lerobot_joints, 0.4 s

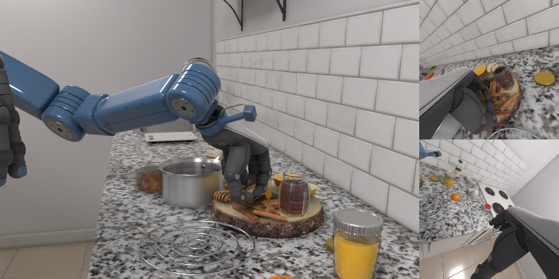R joints 99 19 -97 100 -120 80 -95, 760 69 240, 0 0 -100, 100 0 0, 136, tips 21 -15 175, 30 148 177, 6 149 178, -18 150 173, -40 147 146. L joints 51 31 -30 66 3 -100 91, 894 556 57, 11 2 -99, -6 -100 -3, 0, tips 25 -51 155, 27 -82 157, 7 -62 105, -14 -57 94, -31 -56 84. Torso joints 469. Camera 1264 -163 355, -54 82 -20, 83 55 0
{"right_j1.pos": 98.9, "right_j2.pos": 18.9, "right_j3.pos": -96.6, "right_j4.pos": 100.0, "right_j5.pos": -119.7, "right_j6.pos": 80.1, "right_j7.pos": -94.7, "right_grip.pos": 100, "right_thumb_x.pos": 21.2, "right_thumb_y.pos": -15.5, "right_thumb_z.pos": 175.3, "right_index_x.pos": 29.9, "right_index_y.pos": 148.4, "right_index_z.pos": 177.0, "right_middle_x.pos": 5.6, "right_middle_y.pos": 149.1, "right_middle_z.pos": 178.0, "right_ring_x.pos": -17.8, "right_ring_y.pos": 149.7, "right_ring_z.pos": 172.7, "right_little_x.pos": -39.9, "right_little_y.pos": 147.0, "right_little_z.pos": 145.9, "left_j1.pos": 50.8, "left_j2.pos": 30.9, "left_j3.pos": -29.8, "left_j4.pos": 65.8, "left_j5.pos": 3.4, "left_j6.pos": -100.0, "left_j7.pos": 90.7, "left_grip.pos": 0, "left_thumb_x.pos": 24.6, "left_thumb_y.pos": -51.0, "left_thumb_z.pos": 154.9, "left_index_x.pos": 26.8, "left_index_y.pos": -81.7, "left_index_z.pos": 156.6, "left_middle_x.pos": 7.3, "left_middle_y.pos": -61.6, "left_middle_z.pos": 105.3, "left_ring_x.pos": -14.0, "left_ring_y.pos": -56.9, "left_ring_z.pos": 93.7, "left_little_x.pos": -30.6, "left_little_y.pos": -55.9, "left_little_z.pos": 84.2, "t1.pos": 469.1}

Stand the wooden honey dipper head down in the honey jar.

{"right_j1.pos": 98.9, "right_j2.pos": 18.9, "right_j3.pos": -96.6, "right_j4.pos": 100.0, "right_j5.pos": -119.6, "right_j6.pos": 80.1, "right_j7.pos": -94.7, "right_grip.pos": 100, "right_thumb_x.pos": 21.2, "right_thumb_y.pos": -15.5, "right_thumb_z.pos": 175.3, "right_index_x.pos": 29.9, "right_index_y.pos": 148.4, "right_index_z.pos": 177.0, "right_middle_x.pos": 5.6, "right_middle_y.pos": 149.1, "right_middle_z.pos": 178.0, "right_ring_x.pos": -17.8, "right_ring_y.pos": 149.7, "right_ring_z.pos": 172.7, "right_little_x.pos": -39.9, "right_little_y.pos": 147.0, "right_little_z.pos": 145.9, "left_j1.pos": 50.5, "left_j2.pos": 30.7, "left_j3.pos": -29.7, "left_j4.pos": 64.8, "left_j5.pos": 3.3, "left_j6.pos": -99.4, "left_j7.pos": 90.9, "left_grip.pos": 0, "left_thumb_x.pos": 24.6, "left_thumb_y.pos": -51.1, "left_thumb_z.pos": 154.9, "left_index_x.pos": 26.5, "left_index_y.pos": -81.6, "left_index_z.pos": 156.6, "left_middle_x.pos": 8.0, "left_middle_y.pos": -61.6, "left_middle_z.pos": 105.1, "left_ring_x.pos": -14.1, "left_ring_y.pos": -56.8, "left_ring_z.pos": 94.3, "left_little_x.pos": -30.0, "left_little_y.pos": -56.1, "left_little_z.pos": 84.4, "t1.pos": 469.1}
